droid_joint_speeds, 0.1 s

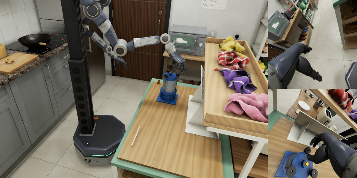R joints -13 37 17 65 -28 -68 29, 638 -229 1054, 0 0 -100, 86 -51 0, 33, tips 15 23 124, 23 70 125, 6 71 125, -10 40 66, -21 39 59. L joints 2 -39 12 80 35 -5 -26, 191 289 797, 0 0 -100, -96 -29 0, 96, tips 15 12 123, 21 -106 124, 4 -106 125, -13 -107 122, -28 -104 102. Torso joints 815. Base. Camera 370 -1440 1655, -2 85 -53, 100 4 2

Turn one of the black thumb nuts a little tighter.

[0.00, -0.05, -0.01, -0.15, -0.02, 0.18, 0.10, 0.66, 0.000, 0.000, 0.000, 0.000, 0.000, 0.000, 0.000, 0.000, 0.000, 0.000, 0.000, 0.000, 0.000, 0.000, 0.000, 0.00, 0.00, 0.00, 0.00, 0.00, 0.00, 0.00, 0.00, 0.000, 0.000, 0.000, 0.000, 0.000, 0.000, 0.000, 0.000, 0.000, 0.000, 0.000, 0.000, 0.000, 0.000, 0.000, 0.000, 0.000, 0.000, 0.00]
